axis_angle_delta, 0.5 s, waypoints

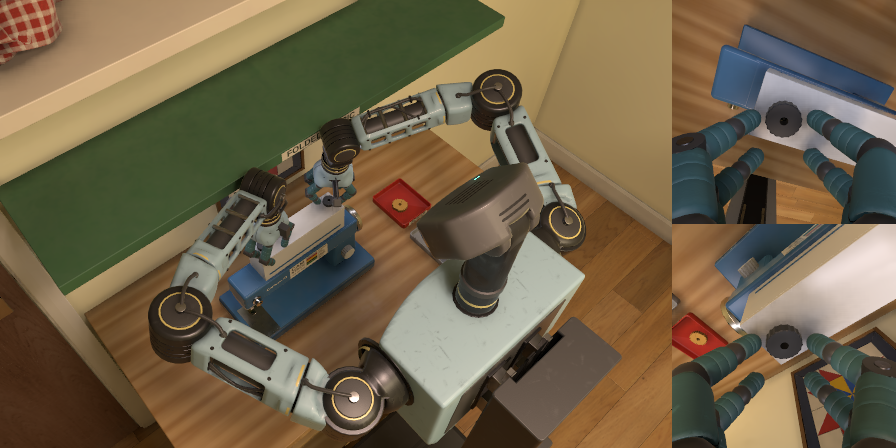R 518 -101 276, 22 -5 -97, 56 82 9, 35, tips 19 -25 131, 19 26 131, -19 25 131, -19 -25 131. L 487 88 271, 8 -3 -100, 34 -94 6, 35, tips 18 26 131, 19 -26 131, -19 -25 131, -19 25 131. Base. Camera -141 444 1349, 44 -38 -81, -65 -76 0

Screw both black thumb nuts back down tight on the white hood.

right position: -0.1 2.1 0.0; rotation: -0.15 0.00 0.99 72.9; gripper: 3.5; thumb: 0.0 -0.1 0.0; index: 0.0 0.0 0.0; middle: 0.0 -0.1 0.0; ring: 0.0 0.1 0.0
left position: 1.8 -1.2 0.5; rotation: -0.16 0.01 0.99 72.7; thumb: 0.0 -0.1 -0.1; index: 0.0 0.1 0.1; middle: 0.0 0.0 0.0; ring: 0.0 -0.1 -0.1
base: 0.0 0.1 0.1
